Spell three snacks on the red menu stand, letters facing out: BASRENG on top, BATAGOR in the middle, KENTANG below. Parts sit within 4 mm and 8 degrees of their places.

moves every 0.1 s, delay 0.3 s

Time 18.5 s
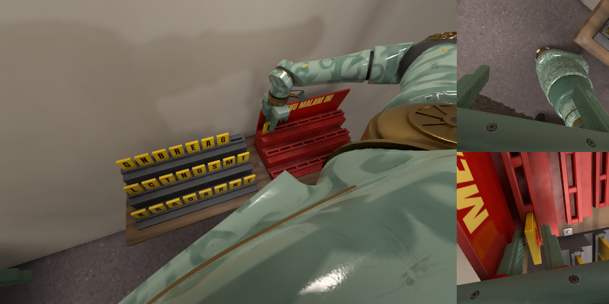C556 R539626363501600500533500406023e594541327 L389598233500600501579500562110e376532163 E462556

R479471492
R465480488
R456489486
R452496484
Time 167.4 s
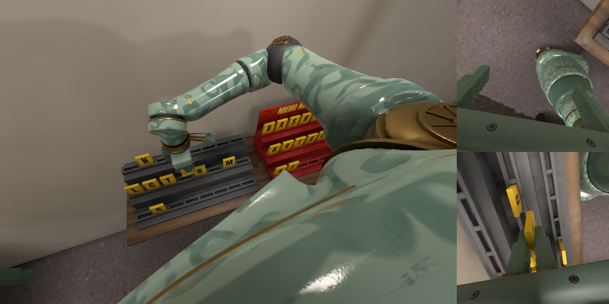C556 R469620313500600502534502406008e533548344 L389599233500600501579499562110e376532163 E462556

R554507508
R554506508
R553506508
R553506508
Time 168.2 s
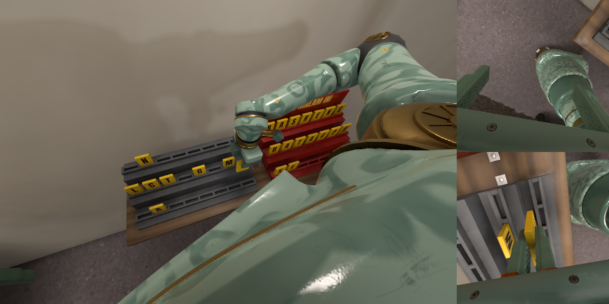C556 R516625320500600501534501406008e582544335 L389599233500600501579499562110e376532163 E462556

R553505508
R553506508
R552505509
R553505509500501499500e525488459
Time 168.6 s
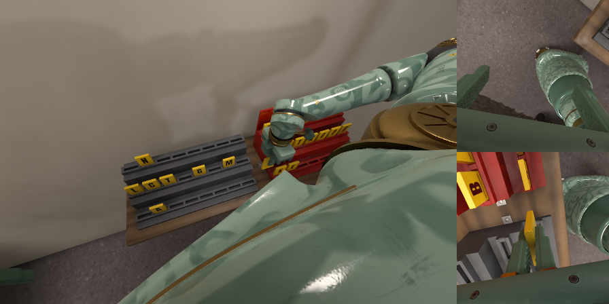C556 R539628323500600500534500406008e604539317 L389599233500600501579500562110e376532163 E462556

R553505509e519490462
R551507510e514491468
R547508511e508493478
R534511515e503498492
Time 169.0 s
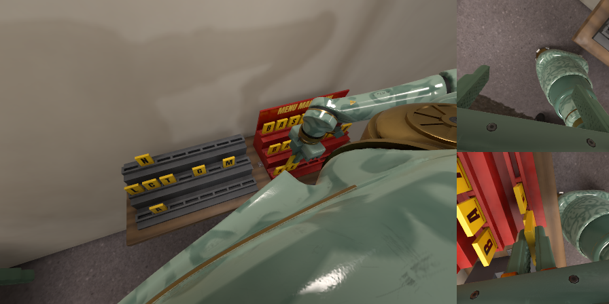C556 R563630327501600500533500406008e615533299 L389599233500600501579500562110e376532163 E462556

R519516518
R506525518
R499530514
R497526507
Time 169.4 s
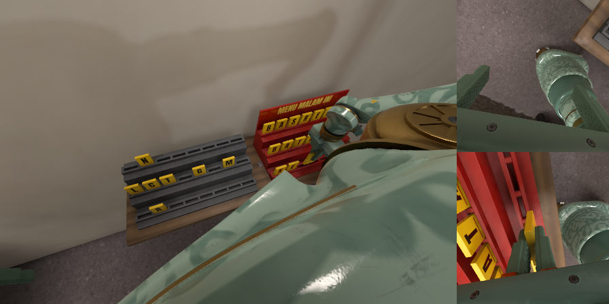C556 R578636333501600500533499406008e617532295 L389599233500600501579500562110e376532163 E462556

R499518501
R500509499
hold
hold
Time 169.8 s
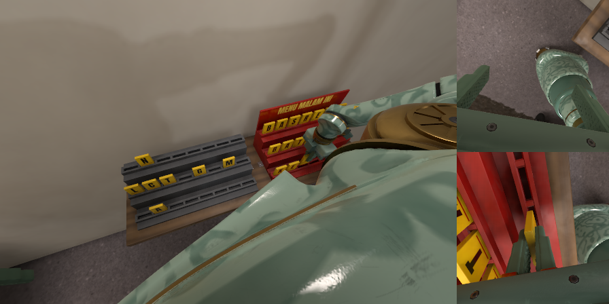C556 R578647336501600500534499406008e612536305 L389599233500600501579500562110e376532163 E462556

R500500500
R499503500
R499507499
R500510499
R500510500e494502512
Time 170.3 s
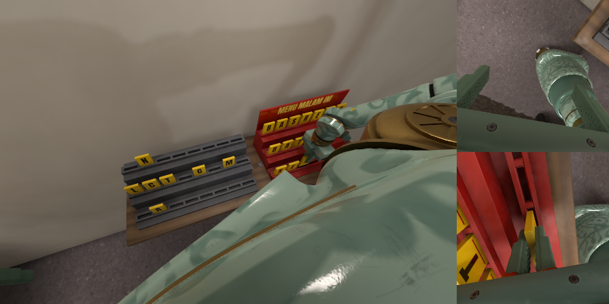C556 R578648337501600500534499406008e611537306 L389599233500600501579500562110e376532163 E462556

R500508500e494500511
R500506500
hold
hold
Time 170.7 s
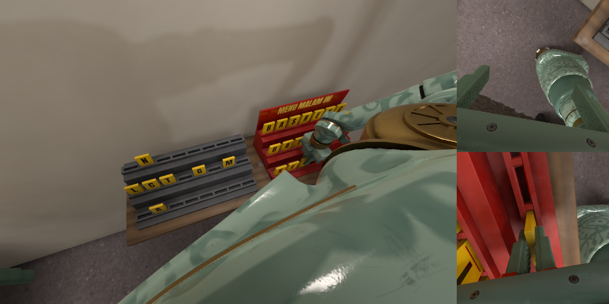C556 R578652336501600500534499406008e609538310 L389599233500600501579500562110e376532163 E462556

hold
R500500500
hold
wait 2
R500500500500500500515
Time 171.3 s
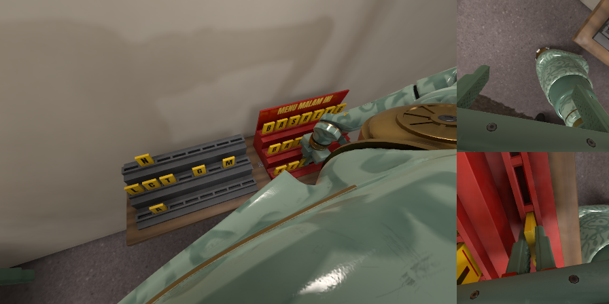C556 R578653337501600500534499406008e609538311 L389599233500600501579500562110e376532163 E462556

hold
hold
hold
R500499500
R500493500
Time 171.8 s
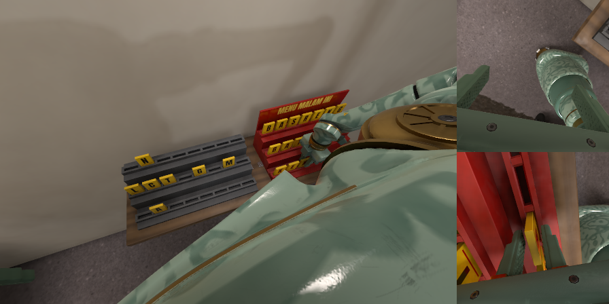C556 R578653337501600500534499406023e609538311 L389599233500600501579500562110e376532163 E462556

R500484499
R498473499
R495464498
R483466496500499499500
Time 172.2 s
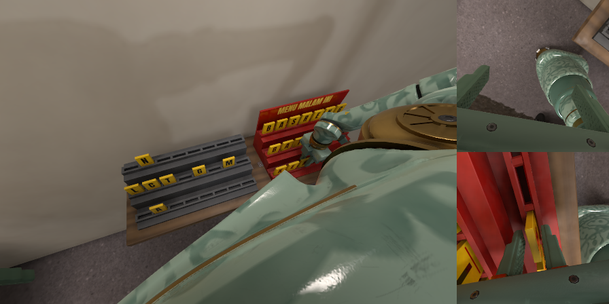C556 R578650336501600500534499406023e610536308 L389599233500600501579500562110e376532163 E462556

R468473493
R456483492
R450491491
R448494490
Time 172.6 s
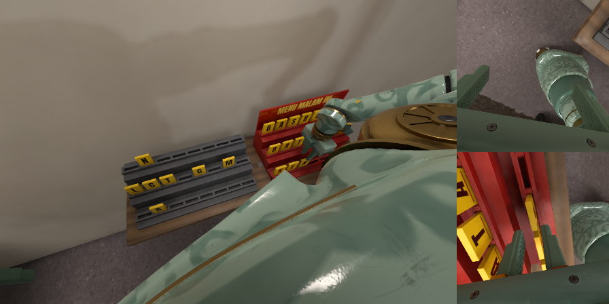C556 R570636335502600500534500406023e613533303 L389599233500600501579500562110e376532163 E462556

R448495489
R447495489500500501500
R448495490
R448495489e463514534
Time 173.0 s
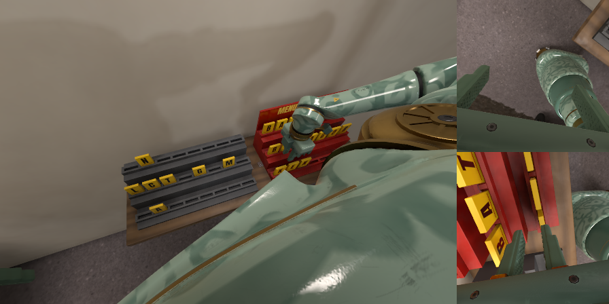C556 R547633331502600500534500406023e605538315 L389599233500600501579500562110e376532163 E462556

R448495490
R448495490
R448495490
R448494490500500501500
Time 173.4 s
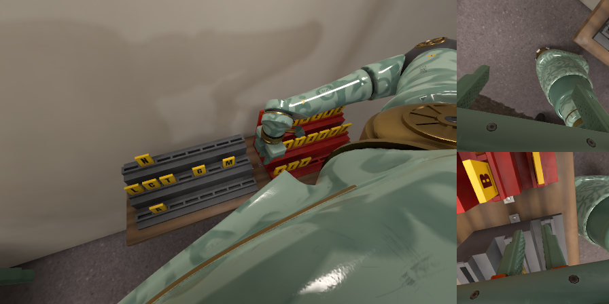C556 R524630327502600501534500406023e589544330 L389599233500600501579500562110e376532163 E462556

R448495490
R448495490
R448494490
R448494490500500501500
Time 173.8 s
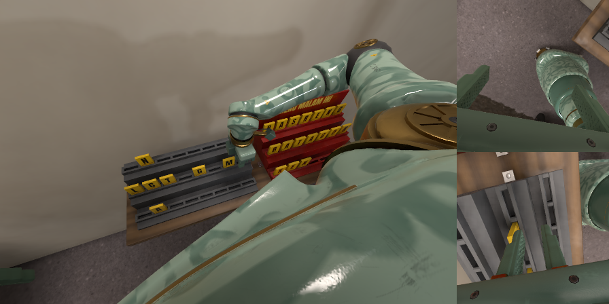C556 R501628323501600501534501406023e566550341 L389599233500600501579500562110e376532163 E462556

R448494490
R448494489
R448494490
R448495490
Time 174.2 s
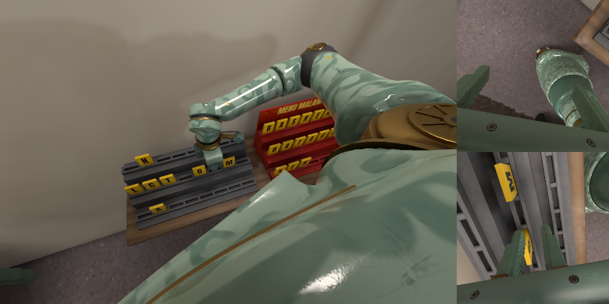C556 R478626318501600501534501406023e543553343 L389599233500600501579500562110e376532163 E462556

R449496490
R454504491
R462514493
R476525496
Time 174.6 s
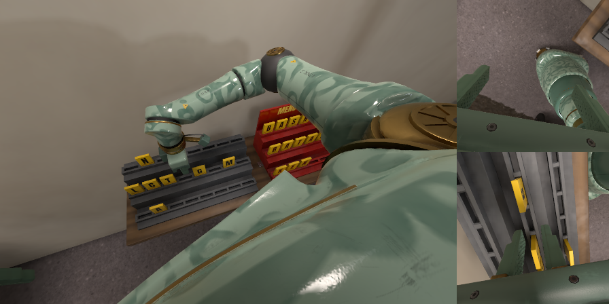C556 R454624314501600502534501406023e520554339 L389599233500600501579500562110e376532163 E462556

R490534499
R499532501
R501523501
R501513500
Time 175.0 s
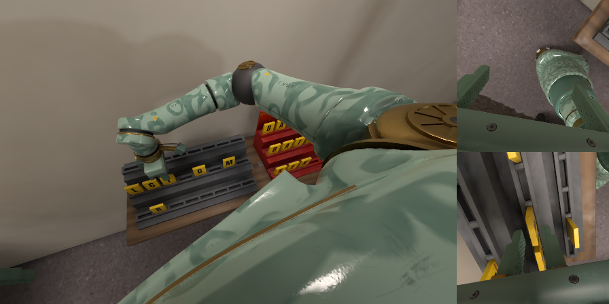C556 R443634312501600502534501406023e509560333 L389599233500600501579500562110e376532163 E462556

hold
hold
hold
hold
